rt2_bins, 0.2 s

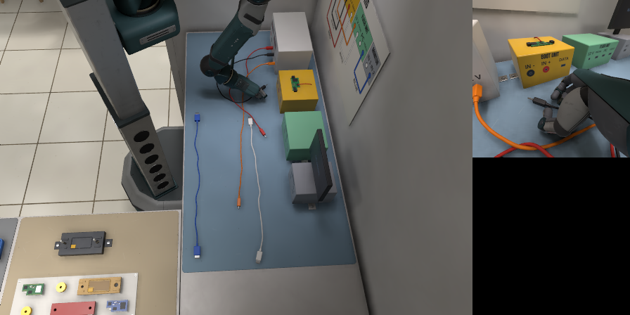R 373 -199 7, 59 14 -79, 22 -97 0, 12, tips 18 27 106, 17 66 108, 6 43 74. Base. Camera -171 -873 1076, 26 39 -88, 85 -53 1

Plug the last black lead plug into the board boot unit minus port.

0 119 133 140 124 143 136 225 128 129 128 128 128 128 128 128 128 128 128 128
